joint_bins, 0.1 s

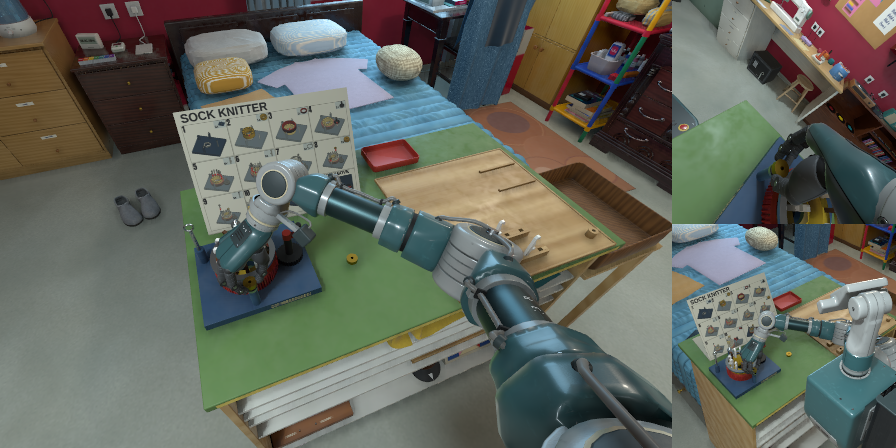R joints 56 28 -60 85 90 -77 -58, 520 6 100, 1 1 -100, -22 97 0, 18, tips 16 30 124, 24 62 125, 6 63 125, -10 40 59, -21 40 53. Torso joints 708. Base. Head -20 47. Camera 129 -30 649, 64 -23 -73, -34 -94 0

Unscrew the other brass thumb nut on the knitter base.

136 116 123 109 133 105 92 8 127 128 128 128 128 128 128 128 128 128 129 127 128 129 127 128 128 128 128 128 128
